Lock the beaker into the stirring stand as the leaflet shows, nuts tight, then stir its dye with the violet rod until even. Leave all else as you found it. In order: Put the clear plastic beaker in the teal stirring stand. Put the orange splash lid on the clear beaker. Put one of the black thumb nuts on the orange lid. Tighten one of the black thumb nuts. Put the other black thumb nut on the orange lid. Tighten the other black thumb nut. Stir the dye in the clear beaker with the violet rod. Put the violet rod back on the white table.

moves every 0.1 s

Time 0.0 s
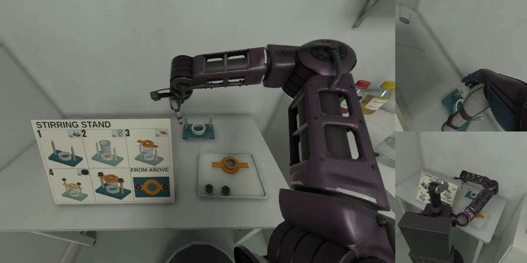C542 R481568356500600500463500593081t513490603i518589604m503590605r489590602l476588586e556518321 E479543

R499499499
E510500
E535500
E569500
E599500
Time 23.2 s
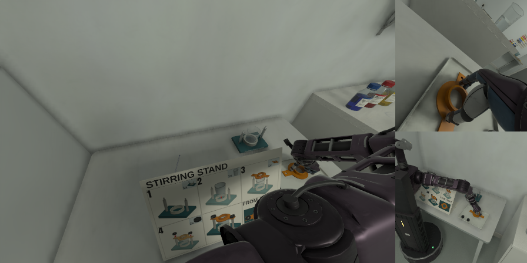C545 R620637332500600500600500509063t513503605i519580607m505577605r492534555l482533550e605540288 E470546

Ri501502498r500500501l500500501
Rt500504500i501503498m500495500
Rt500504500i500503498
Rt500504500i500505498m500495500
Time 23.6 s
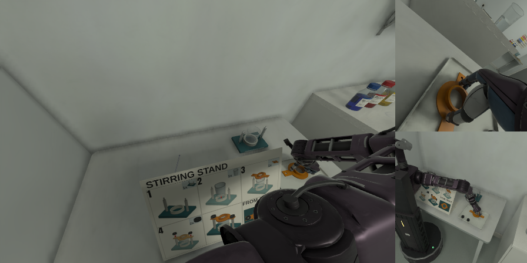C545 R620637332500600500600500509059t513505605i520579607m505573605r492534556l482533551e605540288 E470546

Rt500504500i500508498m500495500
Rt500504500m500495500
Rt500504500m500495500
Rt500504500m500495500
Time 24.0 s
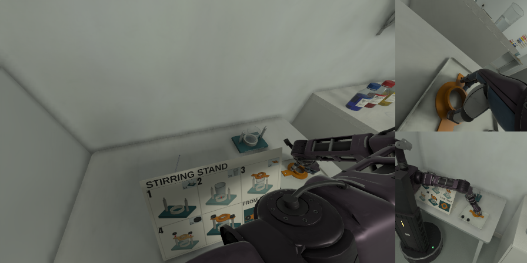C545 R620637332500600500600500509058t513508605i520587605m505569605r492534556l482533551e605540288 E470546

Rt500502500i500499500m500499500l500500499
Rt500509499i500495501m500496499r500500498l500500498
Rt501517498i500492502m500493498
R498491501t501518498i500493502m500491498r500500497l501500498
R497475502t500517498i499493502m500488498l501501498
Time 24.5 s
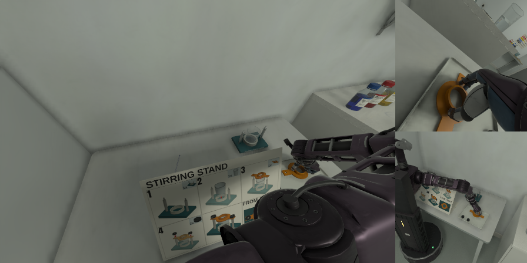C545 R619636332500600500600500509050t514512604i520580607m505571605r492534554l482533549e605540287 E470546

R493458506t500514498m500486498r500500498e504486482
R487448512i500497500m500485497r500500498l500500498e504486480
R482444517r500500498l500500498e499481490
R480444519499499500500t499514498r500500498e493473502
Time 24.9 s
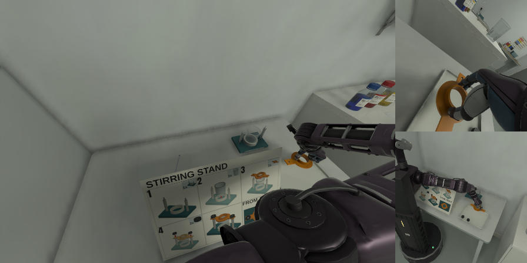C545 R615617336500600501600500509047t514513605i519575608m506571606r492534551l482533546e606533281 E470546

R476447523e488470512
R471451527500499500500r500500498l500500498e485472518
R466457532e483478525
R462465536500499500500e480484532
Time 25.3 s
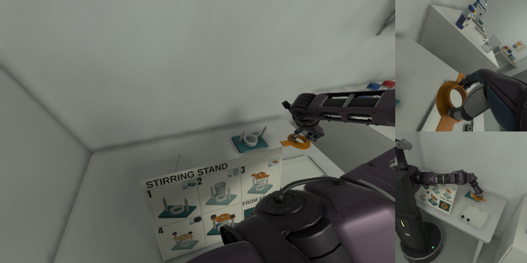C545 R604597346500600500599500510048t514513605i520575607m506571606r492534549l482534544e600521287 E470546

R458476539r500501499l500501499e475487539
R455485542e468488544
R455497541501499500500e461488547
R457512538501498501500e453490547
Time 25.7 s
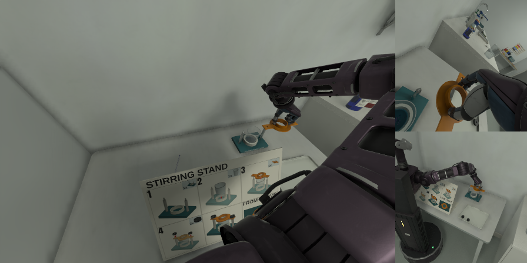C545 R587590362501600499599499511048t514513605i520575607m506571606r492534548l482535543e588516304 E470546

R461524534r499501499e447493546
R467532528e451503541
R477528519
R489516509
